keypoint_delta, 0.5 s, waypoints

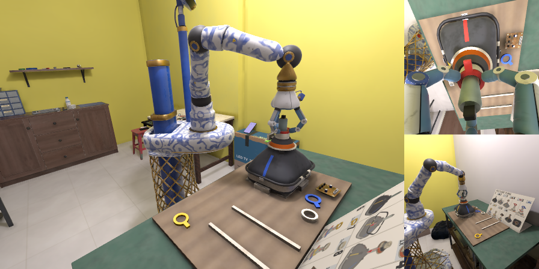R 278 231 651, 0 100 0, 3 0 -100, 39, tips 0 -29 132, 24 13 132, -23 13 132. Base. Camera 435, -2 32 95, 100 6 0

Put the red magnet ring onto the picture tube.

R500500500500501510500501489t500494501i506503502m494504502 B500500500
